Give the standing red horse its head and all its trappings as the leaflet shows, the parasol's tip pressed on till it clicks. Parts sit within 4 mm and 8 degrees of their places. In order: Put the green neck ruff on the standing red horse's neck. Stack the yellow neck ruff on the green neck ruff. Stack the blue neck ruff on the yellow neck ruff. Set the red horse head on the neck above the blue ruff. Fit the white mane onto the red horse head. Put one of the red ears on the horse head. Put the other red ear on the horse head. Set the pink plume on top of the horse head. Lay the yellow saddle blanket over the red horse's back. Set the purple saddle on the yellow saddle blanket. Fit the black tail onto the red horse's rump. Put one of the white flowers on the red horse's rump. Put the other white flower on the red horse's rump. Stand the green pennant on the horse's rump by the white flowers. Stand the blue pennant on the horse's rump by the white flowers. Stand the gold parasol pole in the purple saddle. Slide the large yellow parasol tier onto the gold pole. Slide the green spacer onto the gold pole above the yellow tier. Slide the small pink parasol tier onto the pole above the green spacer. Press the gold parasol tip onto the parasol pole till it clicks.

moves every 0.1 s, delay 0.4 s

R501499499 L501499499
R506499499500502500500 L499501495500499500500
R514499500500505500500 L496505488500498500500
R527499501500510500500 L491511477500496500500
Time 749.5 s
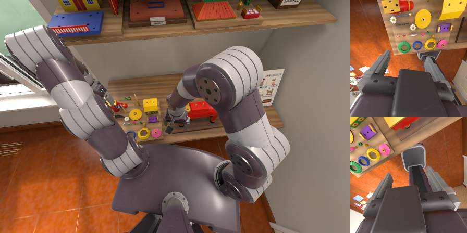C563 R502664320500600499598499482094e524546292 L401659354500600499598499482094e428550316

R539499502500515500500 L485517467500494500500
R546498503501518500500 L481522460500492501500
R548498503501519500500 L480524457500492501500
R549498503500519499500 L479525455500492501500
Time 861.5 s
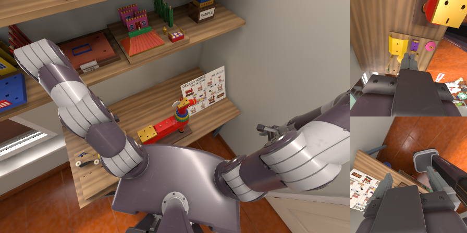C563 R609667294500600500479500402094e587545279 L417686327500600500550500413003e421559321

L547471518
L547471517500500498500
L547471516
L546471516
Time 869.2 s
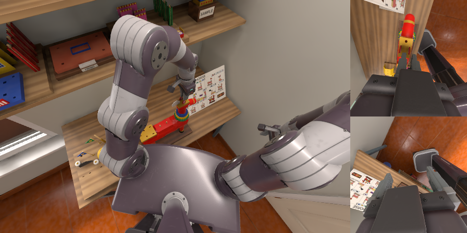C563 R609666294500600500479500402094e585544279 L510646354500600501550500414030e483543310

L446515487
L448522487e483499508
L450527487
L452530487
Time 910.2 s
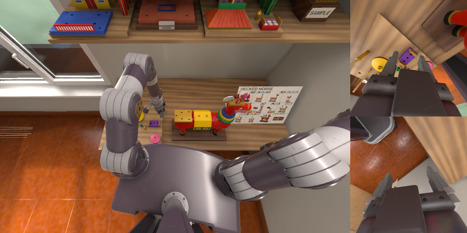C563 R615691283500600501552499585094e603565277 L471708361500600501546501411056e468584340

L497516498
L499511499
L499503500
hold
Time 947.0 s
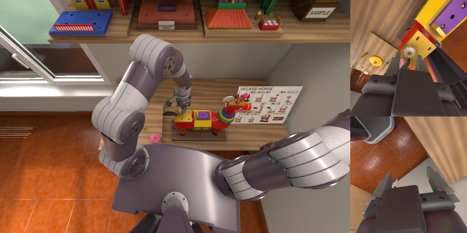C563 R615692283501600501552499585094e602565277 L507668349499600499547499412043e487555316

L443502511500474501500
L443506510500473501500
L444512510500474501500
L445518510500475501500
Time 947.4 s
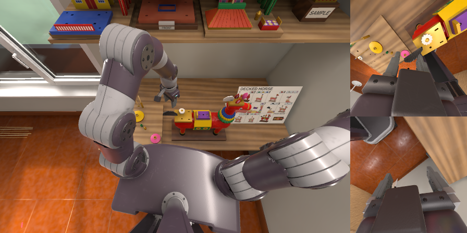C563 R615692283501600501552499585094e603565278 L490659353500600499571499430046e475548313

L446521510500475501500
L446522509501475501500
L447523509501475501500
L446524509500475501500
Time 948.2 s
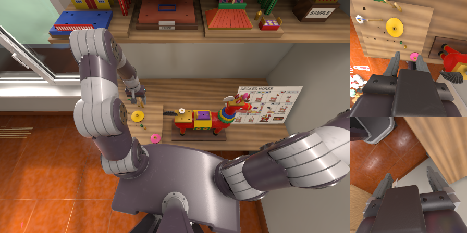C563 R615692283501600501552499585094e603565277 L445672362501600499600499497046e452555324

L447523509500475501500
L447523509500475501500
L448523508501476502500
L448523508501477502500
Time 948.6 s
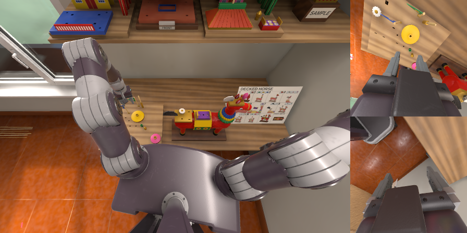C563 R615692283501600501552499585094e603565277 L424682366501600499594499533046e438565330

L452522508501478501500
L458523507501479501500
L469529505501484501500
L479537503500489501500
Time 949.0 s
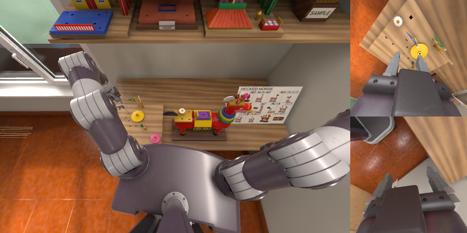C563 R615691283501600501552499585094e603565277 L402692371501600499577500564046e425578333

L486545502500493501500
L490548502501495501500
L494539500
L497526499501499501500
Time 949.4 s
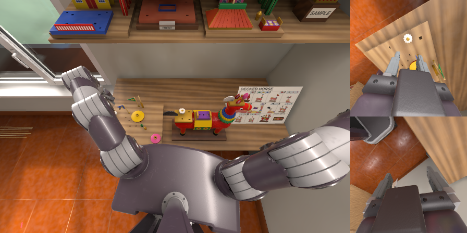C563 R615691283501600501552499585094e603565277 L387704374501600499557500582046e415594334

L499512499
hold
hold
hold
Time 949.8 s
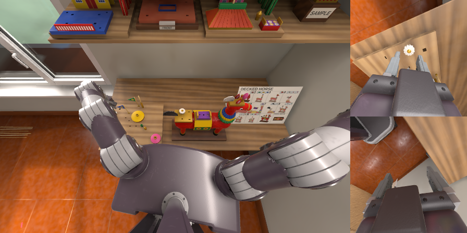C563 R615691283501600501552499585094e603565277 L383721374500600499552500585046e412614335

hold
hold
L501499499
hold
hold
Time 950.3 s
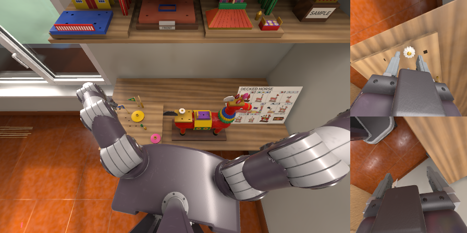C563 R615691283501600501552499585094e603565277 L383723374500600500552500585046e412617335

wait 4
L501505500500499500500
L501511500500498500500
L501516500
L501517500
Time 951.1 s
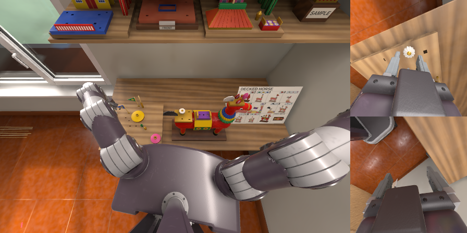C563 R615691283501600501552499585094e603565277 L383723374500600500552500585046e412617335

L501515499
L500510499
L500504499
hold
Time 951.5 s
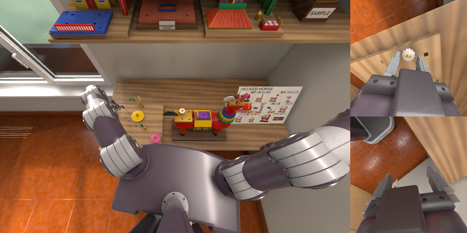C563 R615691283501600501552499585094e603565277 L383729375500600499551501586046e413622335

L500499499
hold
hold
L500499499500500500486
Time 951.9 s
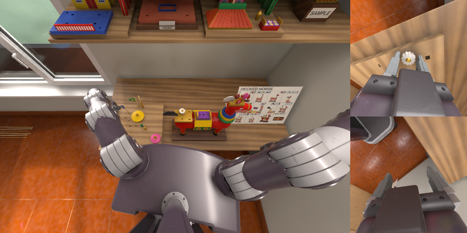C563 R615691283501600501552499585094e603565277 L383733375500600500551500586046e413627334

hold
hold
hold
hold
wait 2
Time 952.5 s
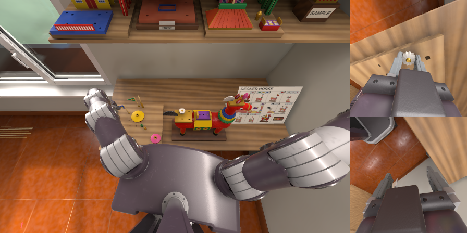C563 R615691283501600501552499585094e603565277 L383732375500600500551500586034e413627334

L501499499500500500497
L501499499500500500496
L500499499501500500490
hold
L500499499500500500503
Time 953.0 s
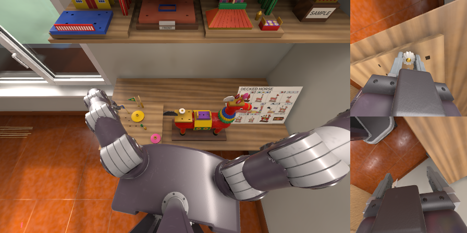C563 R615691283501600501552499585094e603565277 L383732375500600500551500586032e413627334

hold
hold
hold
hold
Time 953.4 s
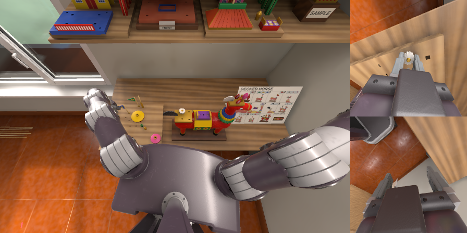C563 R615692283501600501552499585094e603565277 L383732375500600500551500586027e413627334

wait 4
L500493499
L500487499
L500484499
L500486499
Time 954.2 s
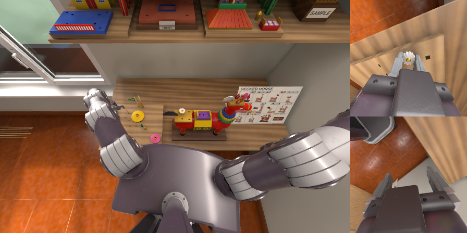C563 R615691283501600501552499585094e603565277 L383732375500600500551500586032e413627334

L500491499
hold
hold
L500499499
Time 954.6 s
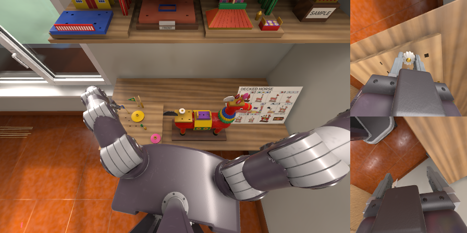C563 R615691283501600501552499585094e603565277 L383728375500600500551500586032e413622335

L500497499
L500490499
L501480499
L503465499
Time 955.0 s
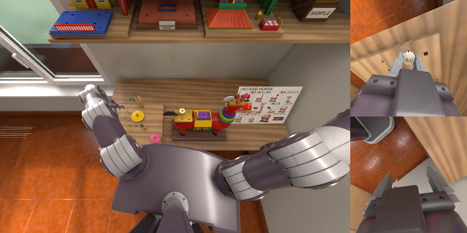C563 R615692283501600501552499585094e603565277 L383726375500600500551500586031e413620335

L506453498500501500500
L511447496
L516446494500502500500
L524449492499503499500
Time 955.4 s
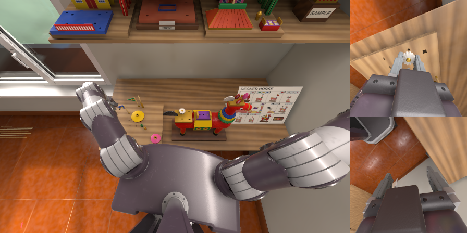C563 R615691283501600501552499585094e603565277 L384721374500600500551500586032e413616335

L532456490499504499500
L541465488499505499500
L548472486499505499500
L551476485499505499500
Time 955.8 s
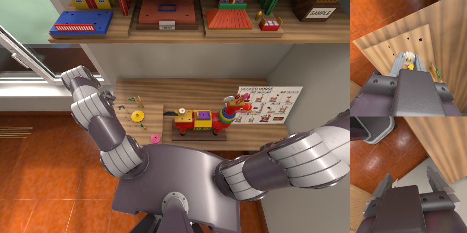C563 R615692283501600501552499585094e603565277 L389699373499600501553500585032e415593334

L551477484500506499500
L552478484500506499500
L551478484499506499500
L551478485499506499500
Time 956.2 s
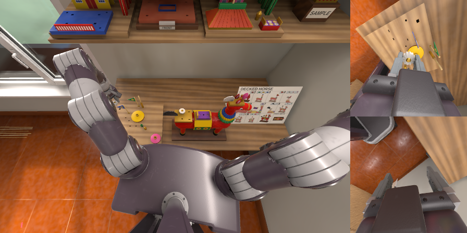C563 R615692283501600501552499585094e603565277 L406685368499600500558500581032e425574331

L551478485499506499500
L552478484499506499500
L552478484500506499500
L551478484500506499500
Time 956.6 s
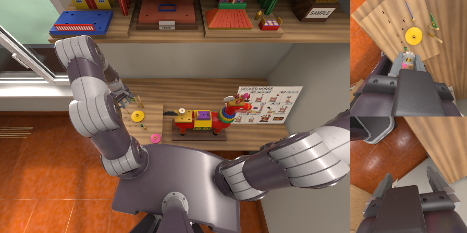C563 R615692283501600501552499585094e603565278 L427676362499600501565500576032e439561326

L550478484499506499500
L551478485499506499500
L552478485499506498500
L553480484500506498500
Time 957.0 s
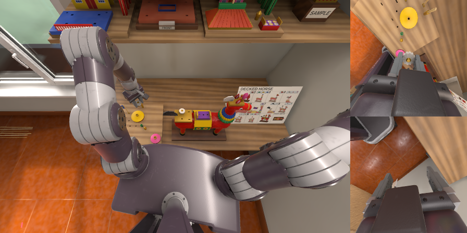C563 R615692283501600501552499585094e603565278 L449666356499600501572500570032e452551319

L553483483500506499500
L554489484499506499500
L555495484499506498500
L553506484499506498500
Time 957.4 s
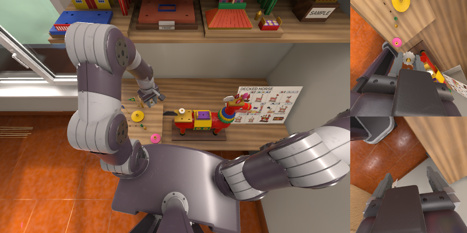C563 R615692283501600501552499585094e603565278 L471657349499600500577500563032e463545310

L549517485499506499500
L539530488500505499500
L528538492500504498500
L516534495
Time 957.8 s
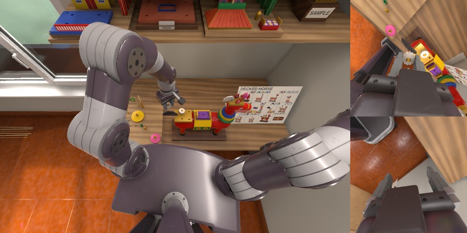C563 R615692283501600501552499585094e603565278 L493654343499600501583500556032e472542304

L506524497
L501512498
hold
hold
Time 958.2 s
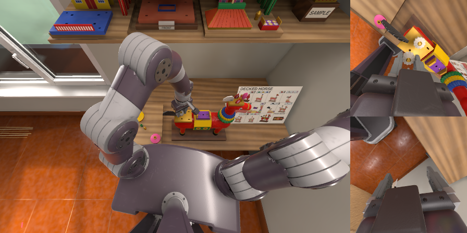C563 R615692283501600501552499585094e602565278 L507665339499600500586501551032e484550308

hold
hold
hold
hold
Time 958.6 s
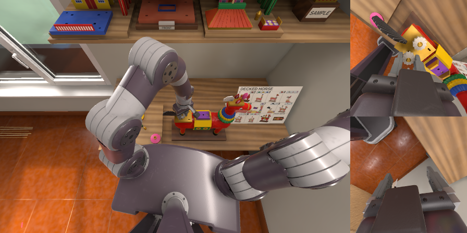C563 R615692283501600501552499585094e603565278 L509672338500600500586500550032e488554311

hold
L498500499
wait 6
L499500499
L499502499501500501500
L499504499
L499504499
L499504499
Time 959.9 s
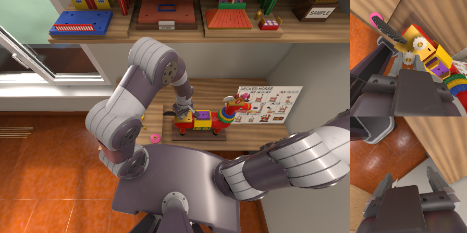C563 R615692283501600501552499585094e602565278 L509672338500600500586500550032e488554311

L499504499
L499504499
L499504499501500500500
L499504499
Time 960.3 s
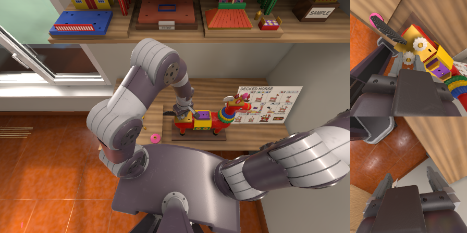C563 R615692283501600501552499585094e602565278 L509673338499600501586500551032e489555311

L499504499
L499504500
L498505500
L498503499
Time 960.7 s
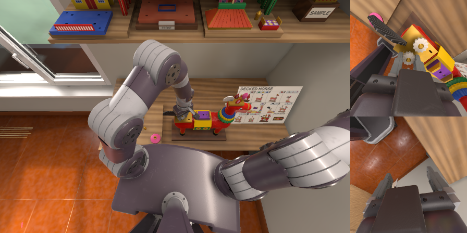C563 R615692283501600501552499585094e602565278 L509676338499600501586500550032e490556312

L499501499
hold
hold
L499499499500500500511
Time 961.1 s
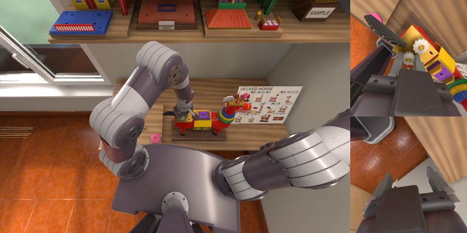C563 R615692283501600501552499585094e602565278 L509678338499600502586500550032e490558313

hold
hold
hold
hold
